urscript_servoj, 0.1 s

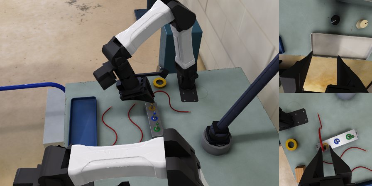R joints 29 13 105 81 78 31, 219 -145 88, -38 3 -92, 7 100 1, 24. L joints 0 25 73 82 90 0, 399 297 127, 0 0 -100, 0 100 0, 75. Camera 292 608 900, -2 -69 -72, -100 3 1
servoj([0.5078, 0.2355, 1.8269, 1.4087, 1.3573, 0.5411]) # right
rq_move(172) # right
servoj([0.0060, 0.4359, 1.2666, 1.4377, 1.5664, 0.0056]) # left
rq_move(0) # left

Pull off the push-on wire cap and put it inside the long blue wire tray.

servoj([0.5079, 0.2471, 1.8581, 1.3761, 1.3533, 0.5410]) # right
